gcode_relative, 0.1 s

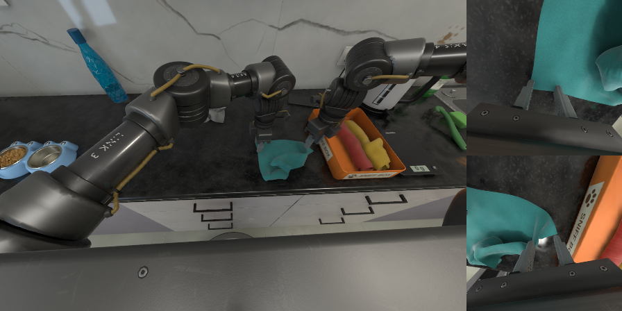R 469 -319 62, 0 -1 -100, 42 -91 1, 38. L 509 -130 14, 0 0 -100, -100 0 0, 40. Base. Head -3 56. Camera 120 -4 521, 56 -3 -83, -5 -100 0

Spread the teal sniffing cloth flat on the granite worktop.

T2 G91 G1 X0.0 Y0.0 Z0.0 A0.0 B0.0 C0.0 S37.4
